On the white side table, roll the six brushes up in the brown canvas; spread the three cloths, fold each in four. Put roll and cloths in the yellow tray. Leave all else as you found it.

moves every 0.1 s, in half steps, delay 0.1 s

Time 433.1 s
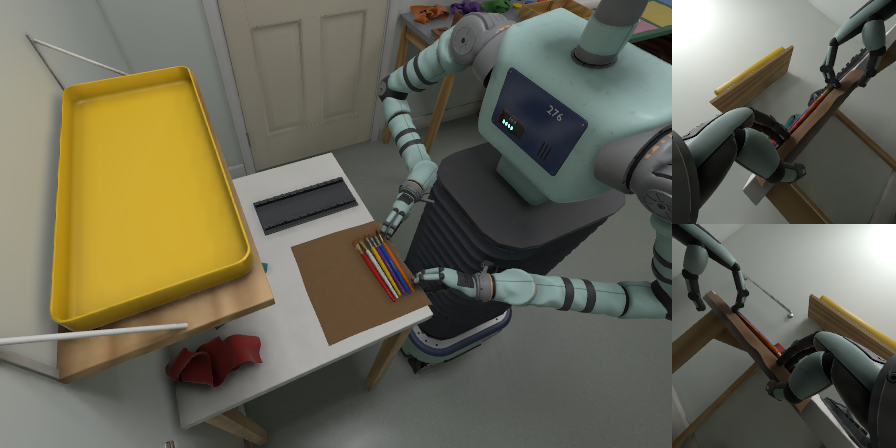C554 R540679373459571443459430442025t513524603i518557604m503564604e548642480 L556679337430571507571570493040t513487604i518435605m504434605e673649317

R496492498t500506499i500495499m500495500 L498494499t500496500i500505500m500505500
R497492496t501507499i499494499m500494500 L497492501t500496500i500505500
R497494496t500503499i499497499 L496492500i500505500m500505500
R497494496t500503500i500497500 L496492500t500497500i500505500m500505500
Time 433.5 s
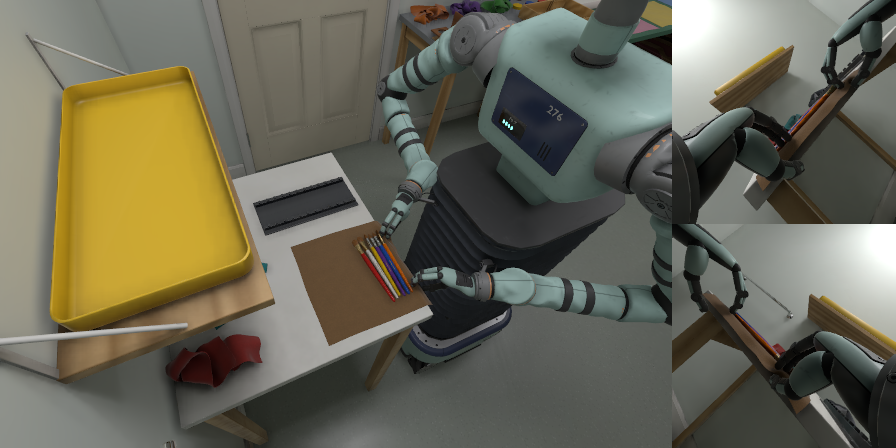C554 R539678372459571443459430442010t514531602i517551603m503558605e547642480 L555678337430571507571570493030t513482604i518441605m504439605e672649315

R497494496t500500501m500498500 L496494500t500497500i500505500m500505500
R497492496t500498501i500501501 L496494498t500496500i500504500m500505500
R496492498t500499500i500501501m500498500 L496492498i500504500m500505500
R496494498i500501501m500498500 L497492501t500496500i500504500m500505500
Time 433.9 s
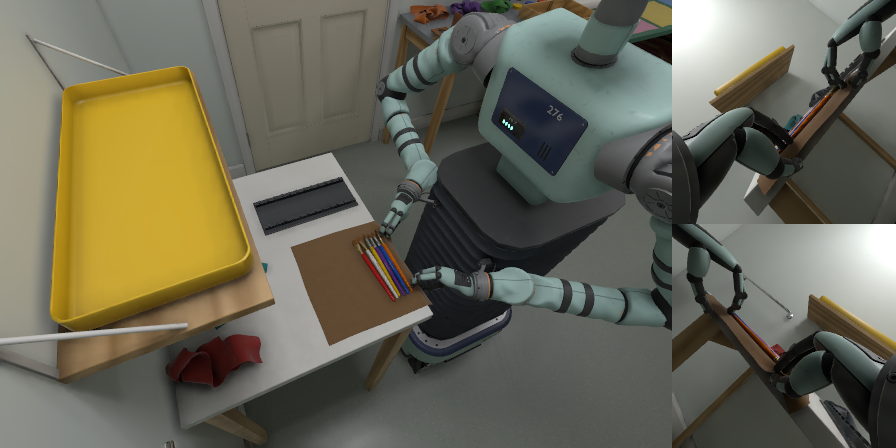C554 R539677372459571443458430442007t514531603i517546603m504556605e547642479 L554677336430571507571570493021t513478604i518446605m504445605e671650312

R496494496t500503500i500501501m500498500 L497494501t500496500i500505500m500505500
R496494496t500504499i500501501m500498500 L496494500m500505500
R495492497t500506499i500501501m500497500 L496494500t500496500i500506500m500505500
R496492496t501509497i500499500m500497499 L497492501t499496500i500506500m500505500
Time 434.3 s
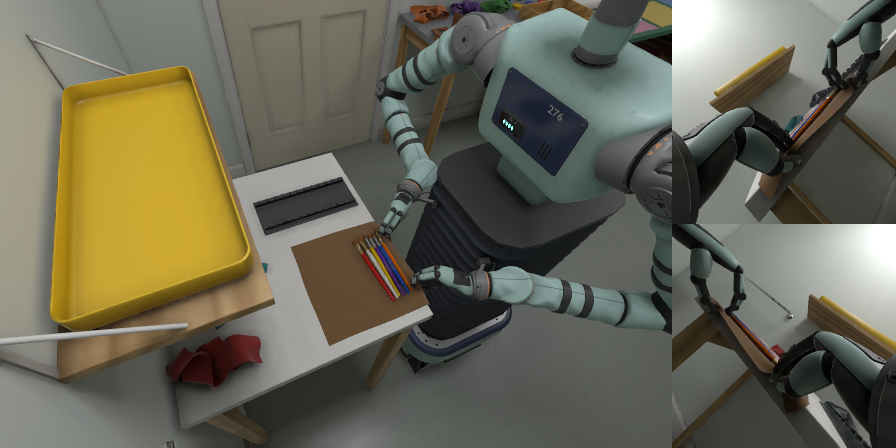C554 R538676371459571443458430442004t513531603i517543602m504553604e546642479 L553676337430571507571570493011t513475604i518451606m504451605e669650310

R499492497t500506498i500498500 L497492501t499496500i500506500m500505500
R499490497t500501500i500500501m500499500 L497492501t500496500i500506499m500505500
R499492497m500500501 L499492502t500496500i500506498m500505500
R499492497 L499490502t500495500i500505498m500505500
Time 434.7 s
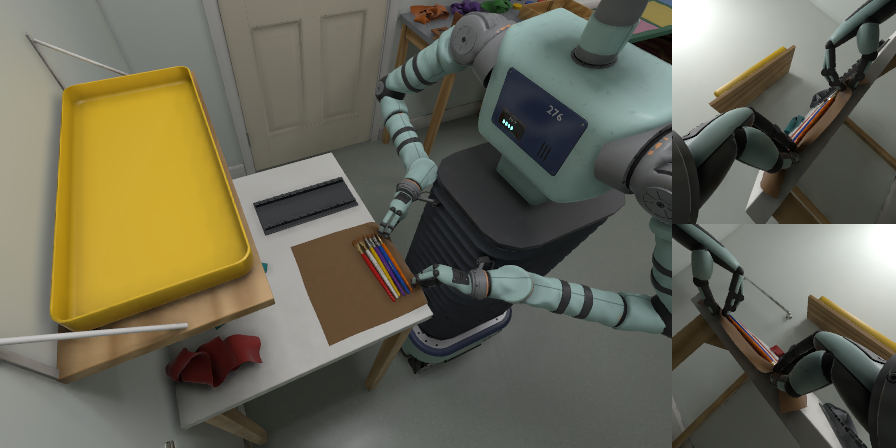C554 R538675370459571443458430442003t513532603i517545604m504551604e546642478 L553675337430571507571570493001t513470604i518458606m504456605e668650309

R499492497t500503499i500499500 Lt500495500m500505500
Rm500499500 Lt500495499i499501500m500501499
Lt501490497i499505498m500503498
Lt501489497i499506498m500503498
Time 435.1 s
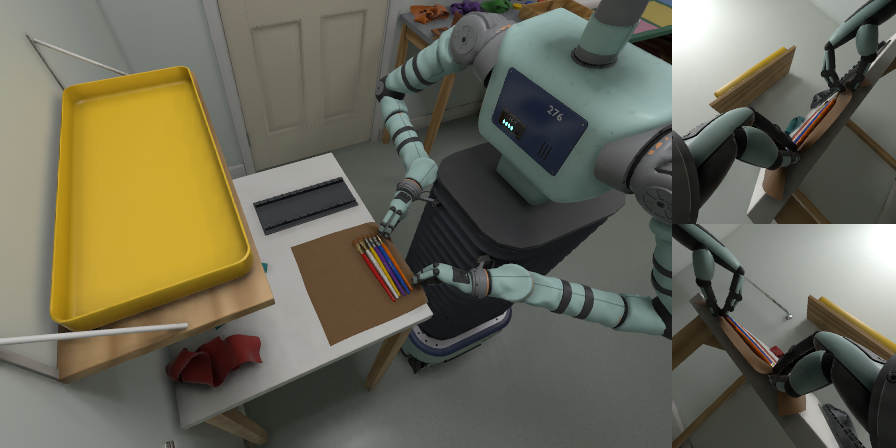C554 R538674370459571443458430442004t514531603i517545604m504551605e546642478 L552674337430571507571570493000t512470605i518459605m504460606e668649308

Rt499504499 Lt501490497
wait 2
R498494499501502498500 L498494499t501489497i499506498m500503499
R496490498502502496500t499505499i500499500 L496490498502500496500
R495488497503500495500m500499500 L495486497504500493500
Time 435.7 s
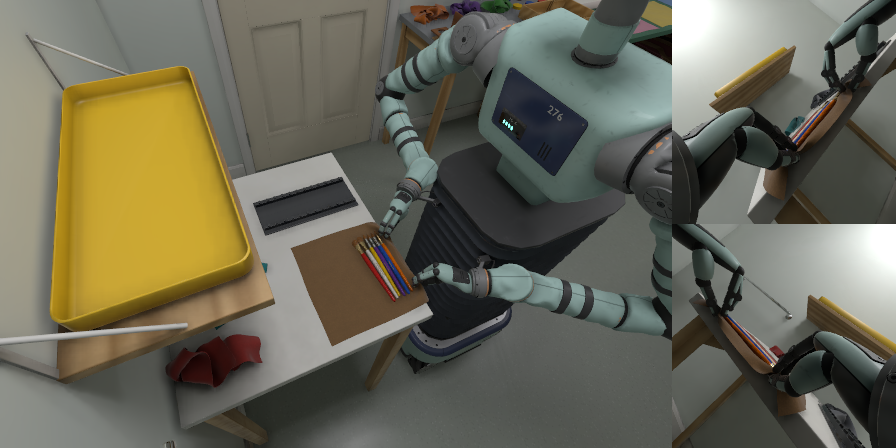C554 R538674370459572444458430442004t514531604i517545604m504550605e546642478 L552674337430571507571570493000t513470605i518460605m503461605e668649307

R493486496504500491500 L493486496504500491500
R493484496504500491500t500505499i500497499m500498500e479488496 L491486496504500491500
R493484496504500491500t500504499 L493486496503502490500t501488496i499507497
R493486496504500488500 L493484496504502488500
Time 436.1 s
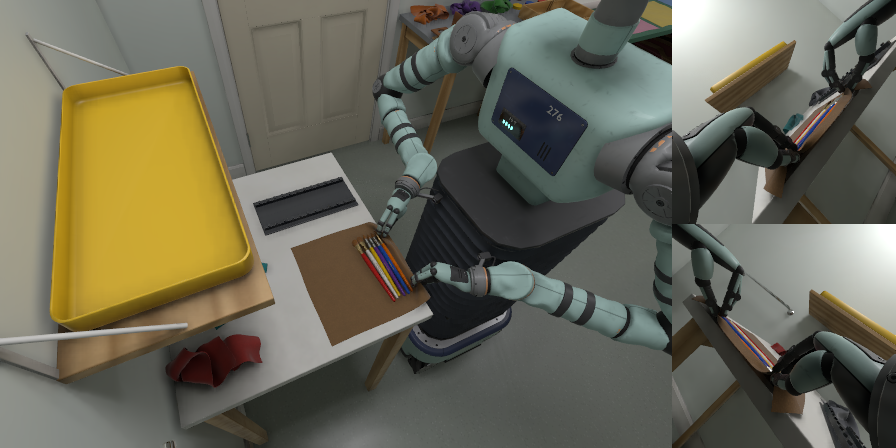C554 R536671369463575446454434440001t513534603i518545605m504549605e543640478 L551671336435575509575566496000t513470605i518459605m503462605e663647298

R493486496504500487500 L493484496506500487500
R488486496506500487500 L489486495506500487500
R487486496506500487500 L487486496506500487500
R486486493507500486500 L485486495507500486500
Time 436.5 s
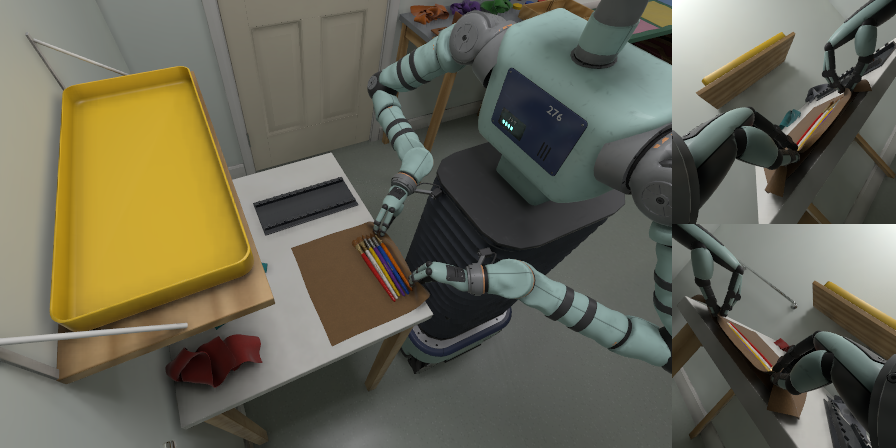C554 R534669368470581449448441438000t513534603i518545605m504548605e539638477 L549669335442580513581559498000t513469605i519459605m503462605e656645290

R486486493508500484500 L486486493506500483500
R486486493506500483500 L486486493505500485500
R487486496505500485500 L487486494507500486500e458482468
R488486496507500486500 L489484495508500484500
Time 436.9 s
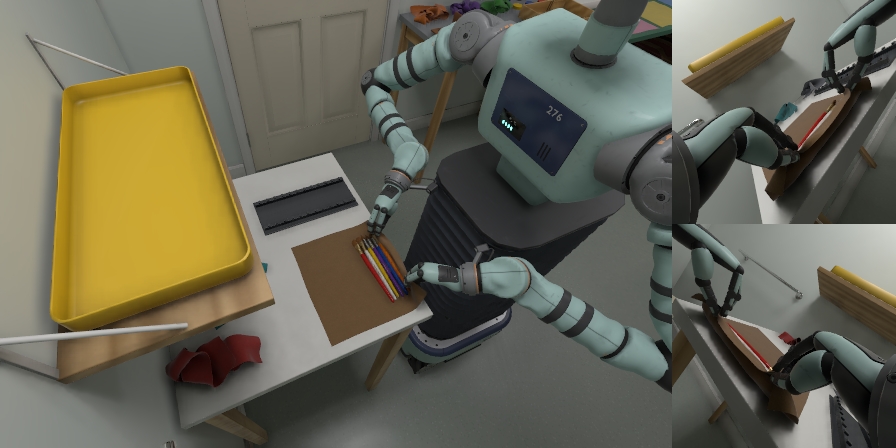C554 R531667367481586453441452435000t513534603i518545605m504548605e534634474 L546667334452586517587549500000t513469605i519459605m503462605e647642283

R487484494508500484500 L487484494506500483500
R487484494509500482500 L487486496506500483500
R487484496509500482500e467466486 L487486496507500481500
R487484496506500483500e469464487 L487484494509500482500
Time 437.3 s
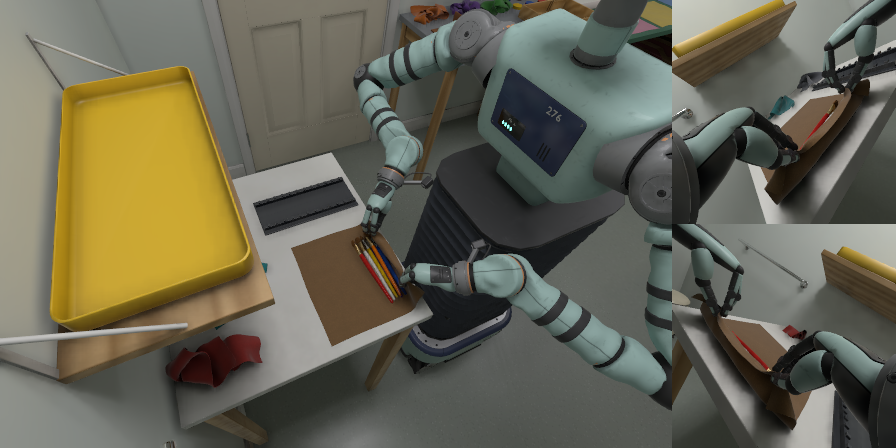C554 R528664366492591458436463433000t513534603i518545605m504548605e528629472 L543664333463590522593537503000t513469605i519459605m503462605e638638277

R487486494506500483500t501504499 L487486494509500482500m501502499
R489488495508500484500 L489488495506500483500
R490488497507500486500i499496499 L491488496506500487500
R494490499505500489500m500499500 L495488497505500489500
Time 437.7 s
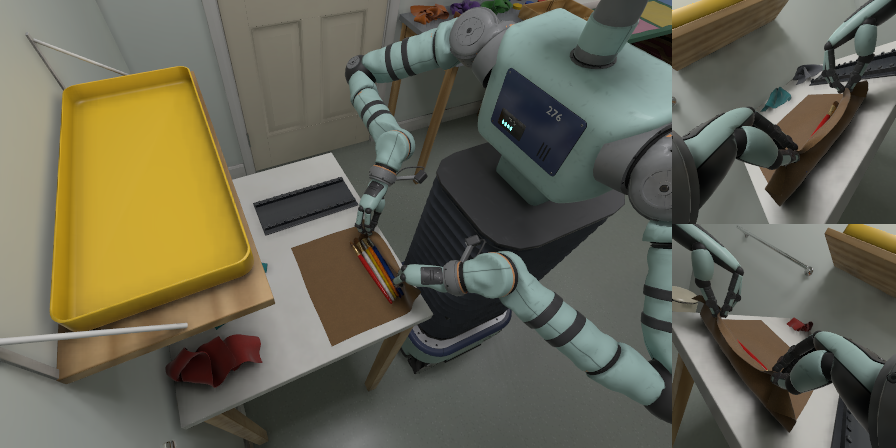C554 R525662364504593463432476431000t513535603i518545605m504548605e522622469 L540662331476593527597524505000t513469605i519459605m504462605e630633272

R496492498504500493500 L496490498504500491500
R498494499502500496500
R502496501t501505498i500495498
hold
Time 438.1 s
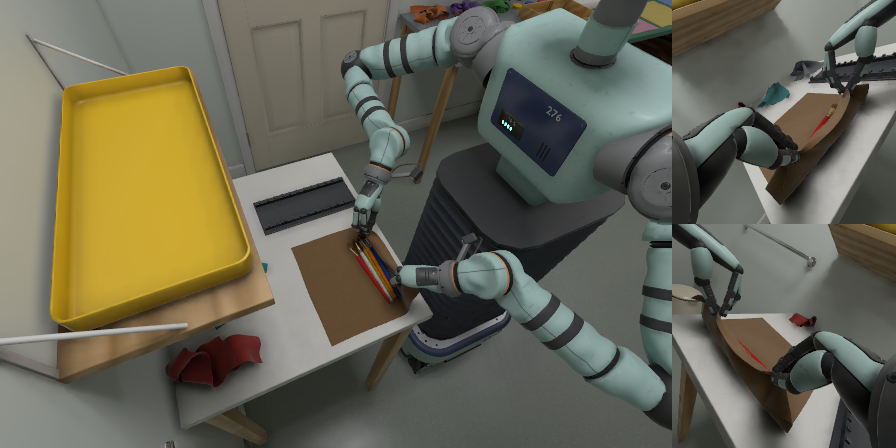C554 R524661364510594466430482431000t513534604i517545605m504548605e519619468 L539661331481593531598518506000t513469605i519459605m504462605e627630270

hold
hold
hold
Ri500496499
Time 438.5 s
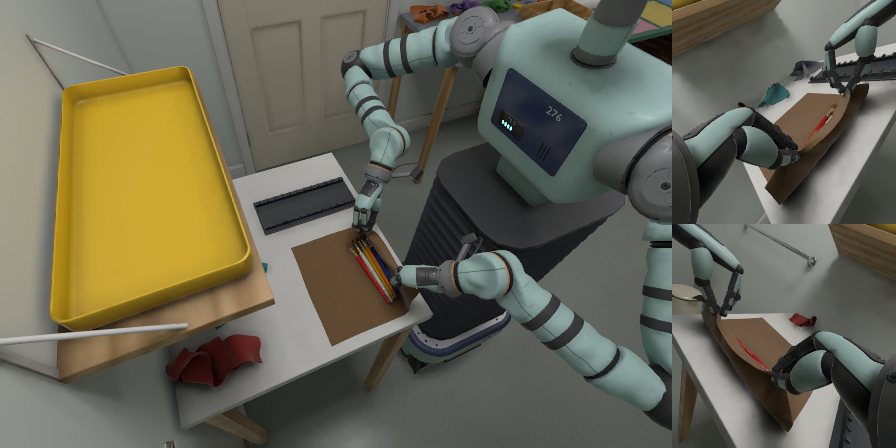C554 R524661364510594466430482430000t513534603i517545605m504547605e519619468 L539661331481593531598518506000t513469605i519459605m504462605e627630270

hold
hold
hold
hold
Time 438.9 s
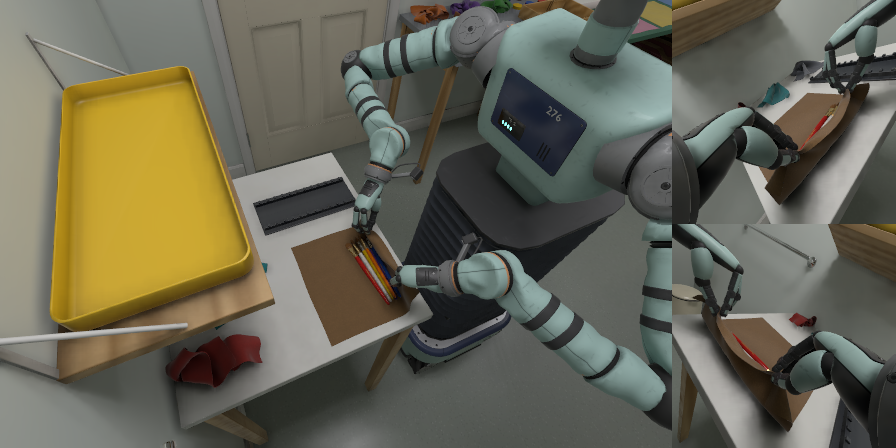C554 R524661364510594466430482430000t513535603i518545605m504547605e519619468 L539661331481593531598518506000t513469605i519459605m504462605e627630270

hold
hold
hold
hold
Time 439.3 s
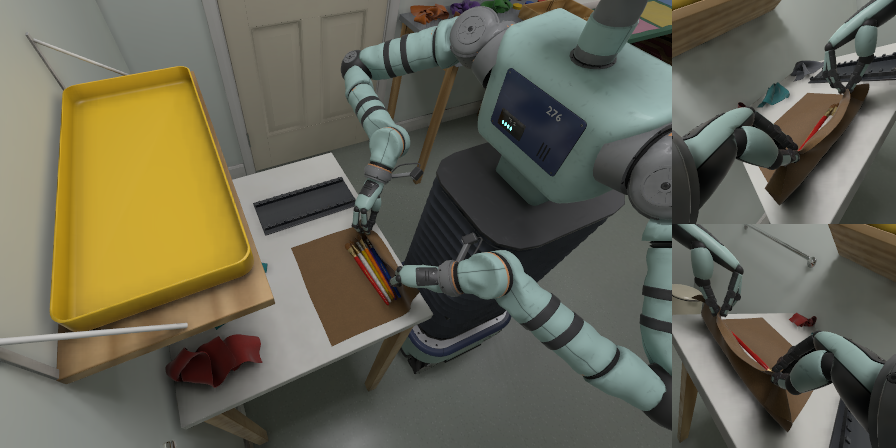C554 R524661364510594466430482430000t513535603i518545605m504547605e519619468 L539661331481593531598518506000t513469605i519459605m504462605e627630270

hold
hold
hold
hold
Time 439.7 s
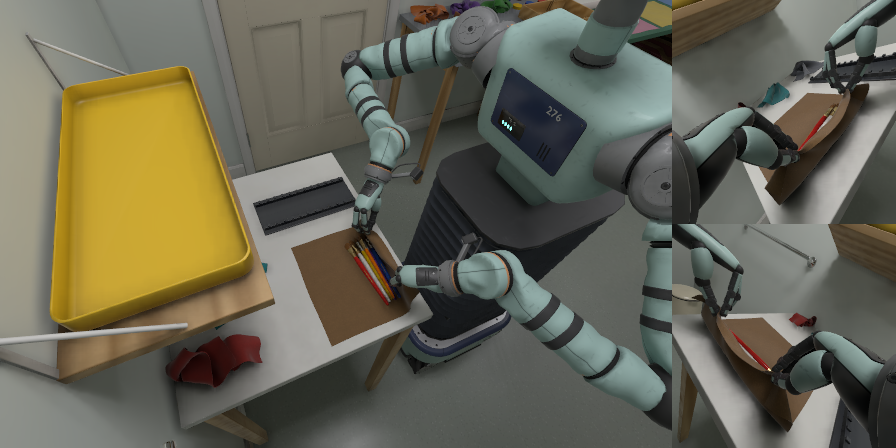C554 R524661364510594466430482430000t513535603i518545605m504547605e519619468 L539661331481593531598518506000t513469605i519459605m504462605e627630270

hold
hold
hold
hold
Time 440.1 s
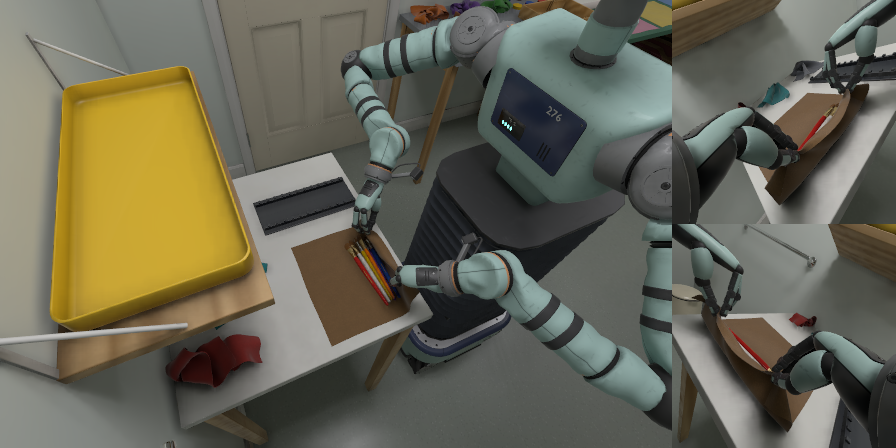C554 R524661364510594466430482430000t513535603i518545605m504547605e519619468 L539661331481593531598518506000t513469605i519459605m504462605e627630270

hold
hold
hold
R498498499503504495500 L498498499498496495500
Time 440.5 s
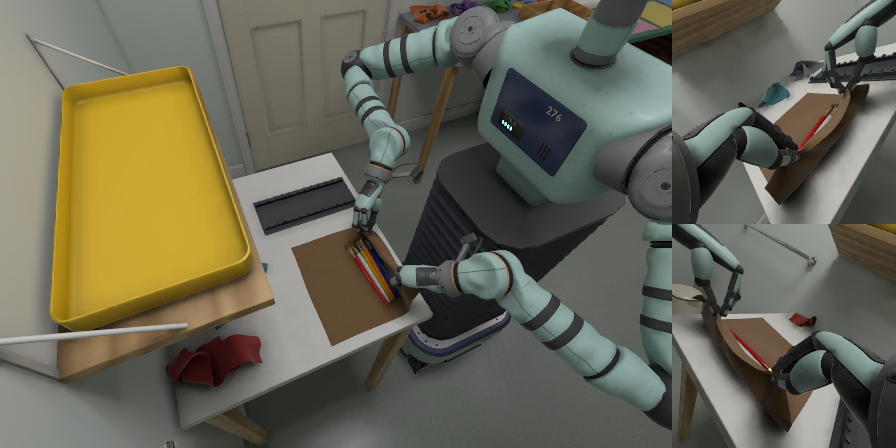C554 R524661364510594466430482430000t513535603i518545605m504547605e519619468 L539661331481593531598518506000t513469605i519459605m504462605e627630270

R493498496507508490500 L494498499499492488500
R489498495513512488500 L490498497502488483500
R489500495514516485500 L487498494504484479500
R487500496515518483500 L487500494503482477500
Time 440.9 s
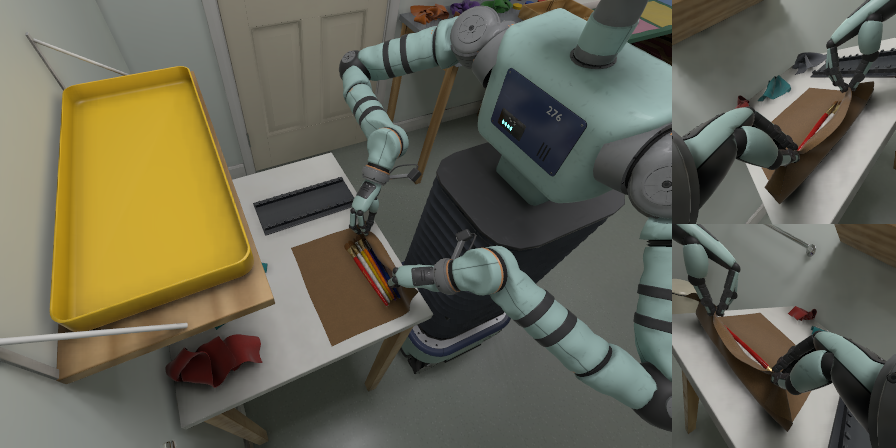C554 R523661363514595471426490434000t513535603i518545605m504547605e517618465 L538661330487595530599510511000t513469605i519459605m504462605e623630271

R487498496516518481500 L487500494504482475500
R487498496514516480500t501506498i499495498m500499499 L487500496504484478500
R487500494513514482500 L487500496504486478500
R489502495513512484500t501505499 L489502495504488479500
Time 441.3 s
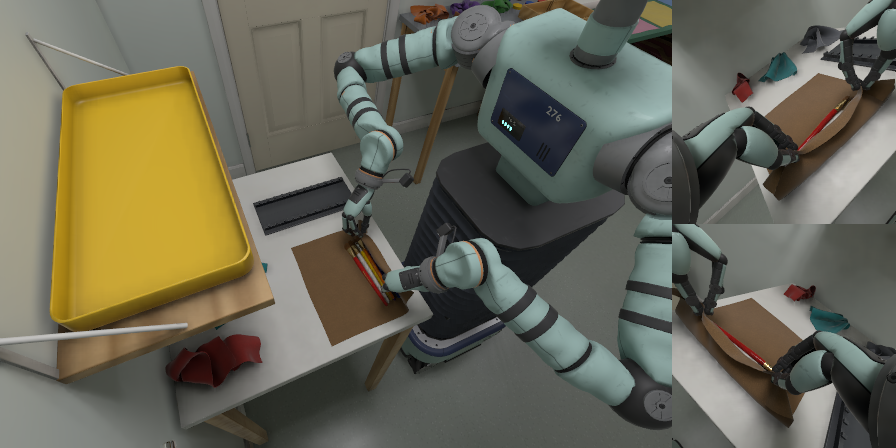C554 R520662362524595479417509444000t513535603i518545605m504547605e514616458 L535662329500595532597492524000t513469605i519459605m504462605e614629272

R490502497510510485500i500496498 L489502495504490482500
R490504497508510484500 L491502496506490483500
R490506497508510484500 L491504496506490483500
R490506497507510486500 L491506496505490485500
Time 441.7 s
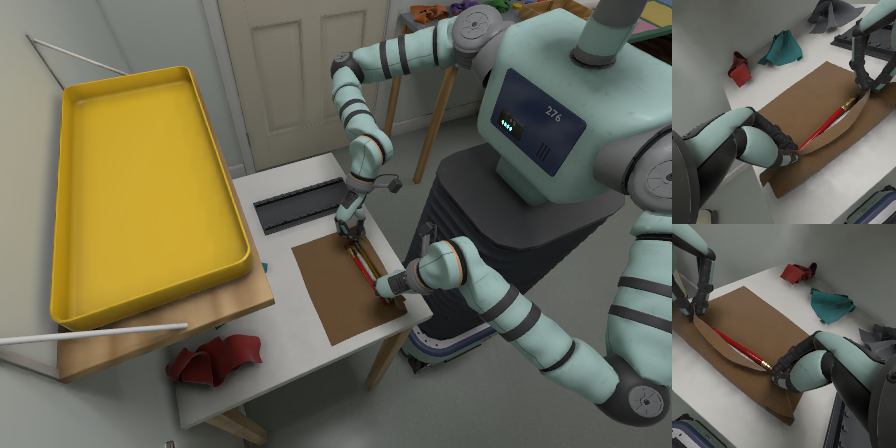C554 R518663361535592484415524453000t513535604i518545605m504547604e512614454 L533663328511592537592476532000t513469605i519459605m504462605e607627272

R490506497509510487500 L493508496505490485500
R493506496508508488500 L496508496504492487500
R495506497506506487500 L495506497504494487500
R496508500504506487500 L495506497506494487500
